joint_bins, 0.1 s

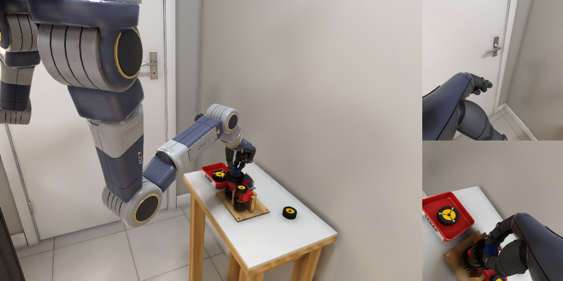R joints -31 17 22 90 -6 -68 1, 530 -102 126, 0 1 -100, 99 12 0, 13, tips 16 34 124, 23 60 124, 6 64 125, -10 42 57, -22 42 51. L joints 100 40 -21 132 67 -109 49, 306 420 435, 55 -35 -76, -58 -81 -5, 96, tips 15 12 123, 21 -106 124, 4 -106 125, -13 -107 122, -28 -104 102. Torso joints 607. Base. Camera -68 -590 579, 64 64 -42, 73 -69 5

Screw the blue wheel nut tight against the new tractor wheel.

118 135 129 120 96 117 178 0 128 128 128 128 128 128 128 128 128 128 128 128 128 128 128 128 128 128 128 128 128 128 255 128 128 128 128 128 128 128 128 128 128 128 128 128 128 128 128 128 128 128
